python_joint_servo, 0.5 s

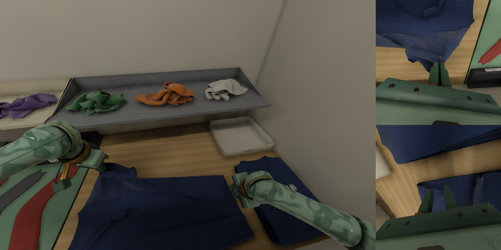R joints 23 48 -53 126 57 -97 -11, 366 -204 67, 33 7 -94, -92 -19 -34, 26. L joints 42 69 -41 132 103 -116 84, 382 319 222, 22 4 -97, 12 99 7, 4. Torso joints 393. Base. Head 0 40. Camera 133 0 639, 77 0 -64, 0 -100 0
right.servo_j([0.397, 0.844, -0.919, 2.199, 0.997, -1.691, -0.193])
right.gripper.move(0.026)
left.servo_j([0.728, 1.198, -0.709, 2.303, 1.796, -2.019, 1.468])
left.gripper.move(0.004)
torso.move(0.393)
base.move(0.000, 0.000, 0.000)
head.move(-0.001, 0.699)

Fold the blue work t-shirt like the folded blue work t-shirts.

right.servo_j([0.397, 0.844, -0.919, 2.199, 0.998, -1.692, -0.193])
left.servo_j([0.538, 1.081, -0.674, 2.167, 1.192, -1.698, 1.216])
left.gripper.move(0.006)
